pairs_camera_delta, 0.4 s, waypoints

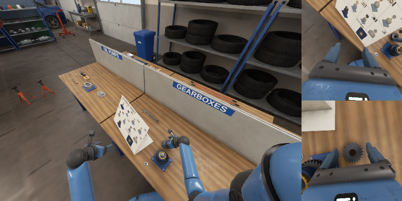R 131 343 921, -38 32 87, 71 -51 50, 85. L -280 274 673, 10 17 98, 98 13 -13, 68. Base. Camera 947, 0 -70 -71

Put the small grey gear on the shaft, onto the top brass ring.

R: position x=+0 y=+15 z=+16 rotation rx=+0.1 ry=+0.2 rz=+0.3 grip=+1 | L: position x=+0 y=+0 z=+1 rotation rx=-0.1 ry=+0.3 rz=+0.0 | base forward=+1 left=+0 turn_left=+0.0
